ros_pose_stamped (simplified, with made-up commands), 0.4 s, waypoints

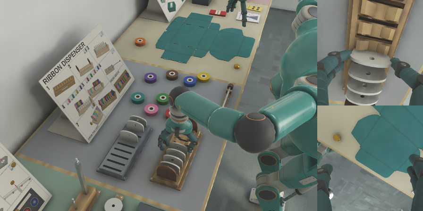R 380 -401 983, 0 0 -100, 57 -82 -1, 126, tips 0 -75 146, 12 74 147, -12 74 147. L 459 340 836, 0 1 -100, -100 -9 0, 72, tips 0 43 145, 12 -38 146, -12 -54 147. Base. Camera 284 1079 1750, 23 -69 -68, -95 -31 -1
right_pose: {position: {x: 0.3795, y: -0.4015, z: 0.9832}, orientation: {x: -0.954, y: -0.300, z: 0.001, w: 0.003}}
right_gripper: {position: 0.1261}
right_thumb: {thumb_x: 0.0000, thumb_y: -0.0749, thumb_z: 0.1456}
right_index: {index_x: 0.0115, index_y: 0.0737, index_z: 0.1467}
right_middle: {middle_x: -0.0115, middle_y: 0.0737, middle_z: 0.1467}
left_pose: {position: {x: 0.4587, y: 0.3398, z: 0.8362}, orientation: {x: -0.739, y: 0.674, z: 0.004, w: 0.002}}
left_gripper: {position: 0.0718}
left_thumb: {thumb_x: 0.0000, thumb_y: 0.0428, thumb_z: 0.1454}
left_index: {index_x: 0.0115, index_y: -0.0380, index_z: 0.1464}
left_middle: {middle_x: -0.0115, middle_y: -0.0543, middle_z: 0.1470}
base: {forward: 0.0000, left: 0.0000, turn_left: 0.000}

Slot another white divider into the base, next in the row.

right_middle: {middle_x: -0.0115, middle_y: 0.0736, middle_z: 0.1468}
left_pose: {position: {x: 0.4588, y: 0.3398, z: 0.8360}, orientation: {x: -0.738, y: 0.674, z: 0.004, w: 0.002}}
left_gripper: {position: 0.1019}
left_thumb: {thumb_x: 0.0000, thumb_y: 0.0658, thumb_z: 0.1434}
left_index: {index_x: 0.0115, index_y: -0.0600, index_z: 0.1454}
left_middle: {middle_x: -0.0115, middle_y: -0.0546, middle_z: 0.1470}
